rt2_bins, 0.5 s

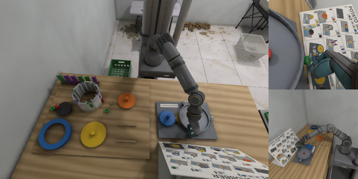R 635 180 895, 16 -31 -94, 88 47 0, 0, tips 22 39 99, 15 39 100, 6 37 54. Base. Camera 830 -87 1621, -53 -4 -85, -8 100 0

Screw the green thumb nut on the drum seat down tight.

0 128 129 128 128 128 128 169 127 114 130 126 141 130 128 128 131 128 128 128
